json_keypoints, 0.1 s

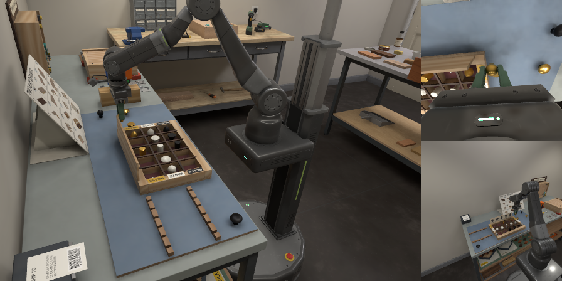R 597 -224 96, 0 0 -100, -2 -100 0, 27. Base. Camera 781 896 660, -40 -75 -52, -90 44 6
{"arm": {"points": [596.6, -224.0, 216.2, 597.1, -201.1, 96.1, 596.2, -247.7, 96.2]}, "base": [0.0, 0.0, 0.000]}

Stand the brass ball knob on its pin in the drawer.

{"arm": {"points": [581.2, -175.1, 216.4, 581.2, -165.1, 96.4, 580.8, -185.1, 96.4]}, "base": [-0.1, 0.2, 0.000]}
